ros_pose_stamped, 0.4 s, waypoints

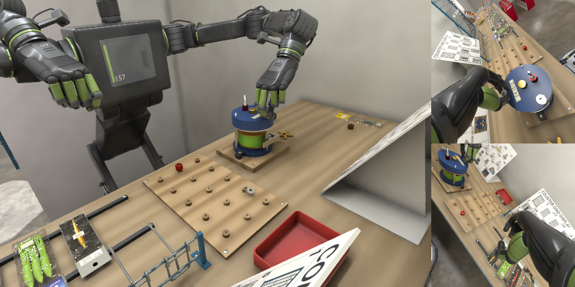R 384 -241 234, 0 0 -100, 91 42 1, 13, tips 18 27 106, 18 67 108, 6 43 74, -10 40 66, -22 39 60. L 539 160 146, 0 1 -100, -7 100 1, 8, tips 16 -36 124, 24 -59 125, 6 -60 124, -10 -43 56, -22 -42 51. Base. Camera 920 -343 408, -67 55 -49, 66 75 -7
right_pose: {position: {x: 0.3839, y: -0.2411, z: 0.2335}, orientation: {x: 0.539, y: 0.842, z: 0.002, w: 0.001}}
right_gripper: {position: 0.0134}
right_thumb: {thumb_x: 0.0177, thumb_y: 0.0268, thumb_z: 0.1064}
right_index: {index_x: 0.0175, index_y: 0.0672, index_z: 0.1081}
right_middle: {middle_x: 0.0064, middle_y: 0.0434, middle_z: 0.0740}
right_ring: {ring_x: -0.0100, ring_y: 0.0403, ring_z: 0.0661}
right_little: {little_x: -0.0216, little_y: 0.0387, little_z: 0.0597}
left_pose: {position: {x: 0.5386, y: 0.1605, z: 0.1455}, orientation: {x: 0.037, y: -0.999, z: -0.004, w: 0.002}}
left_gripper: {position: 0.0083}
left_thumb: {thumb_x: 0.0159, thumb_y: -0.0364, thumb_z: 0.1236}
left_index: {index_x: 0.0242, index_y: -0.0594, index_z: 0.1251}
left_middle: {middle_x: 0.0059, middle_y: -0.0601, middle_z: 0.1245}
left_ring: {ring_x: -0.0099, ring_y: -0.0426, ring_z: 0.0559}
left_little: {little_x: -0.0221, little_y: -0.0423, little_z: 0.0509}
base: {forward: 0.0000, left: 0.0000, turn_left: 0.000}

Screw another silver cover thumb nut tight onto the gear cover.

right_pose: {position: {x: 0.3845, y: -0.2411, z: 0.2334}, orientation: {x: 0.539, y: 0.842, z: 0.003, w: 0.000}}
right_gripper: {position: 0.0136}
right_thumb: {thumb_x: 0.0176, thumb_y: 0.0261, thumb_z: 0.1065}
right_index: {index_x: 0.0172, index_y: 0.0677, index_z: 0.1080}
right_middle: {middle_x: 0.0064, middle_y: 0.0437, middle_z: 0.0736}
right_ring: {ring_x: -0.0100, ring_y: 0.0402, ring_z: 0.0658}
right_little: {little_x: -0.0212, little_y: 0.0388, little_z: 0.0590}
left_pose: {position: {x: 0.5405, y: 0.1596, z: 0.1450}, orientation: {x: -0.378, y: -0.926, z: -0.004, w: 0.006}}
left_gripper: {position: 0.0000}
left_thumb: {thumb_x: 0.0152, thumb_y: -0.0495, thumb_z: 0.1188}
left_index: {index_x: 0.0224, index_y: -0.0509, index_z: 0.1222}
left_middle: {middle_x: 0.0057, middle_y: -0.0540, middle_z: 0.1223}
left_ring: {ring_x: -0.0100, ring_y: -0.0421, ring_z: 0.0565}
left_little: {little_x: -0.0218, little_y: -0.0423, little_z: 0.0508}
base: {forward: 0.0001, left: 0.0000, turn_left: 0.000}
